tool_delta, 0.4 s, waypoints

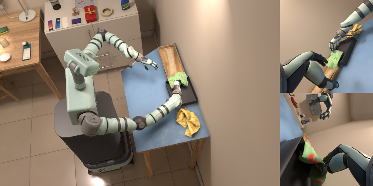R 148 1537 1015, 39 65 66, -14 -66 74, 0, tips 12 29 106, 17 43 106, 3 41 106. L -44 1484 1112, 33 94 -8, -91 34 23, 58, tips 13 -4 104, 18 -74 105, 3 -74 105. Base. Camera 1616, -7 85 52, 100 9 0

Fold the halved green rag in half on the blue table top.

R503478505513500492500t501515495i499491497m501495498 L500500500500500500499t499500500i500500500m500500500 B500500500
